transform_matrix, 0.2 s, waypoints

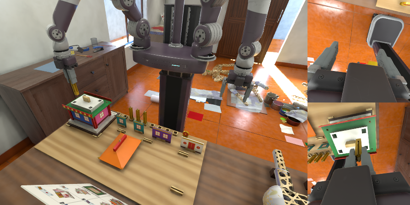R 426 -384 1023, 0 1 -100, 0 -100 -1, 15. L 165 374 983, 1 1 -100, 0 -100 -1, 94. Base. Camera 893 280 1384, -75 -33 -58, -41 91 1
right matrix: 1.000 0.002 -0.003 0.426 0.002 -1.000 0.011 -0.384 -0.003 -0.011 -1.000 1.023; gripper: 0.015
left matrix: 1.000 -0.001 0.009 0.165 -0.002 -1.000 0.007 0.374 0.009 -0.007 -1.000 0.983; gripper: 0.094
base: 0.000 0.000 0.000

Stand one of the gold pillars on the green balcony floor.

right matrix: 1.000 -0.007 0.004 0.440 -0.007 -1.000 0.003 -0.406 0.004 -0.003 -1.000 0.995; gripper: 0.000
left matrix: 1.000 -0.001 0.008 0.165 -0.001 -1.000 0.007 0.374 0.008 -0.007 -1.000 0.983
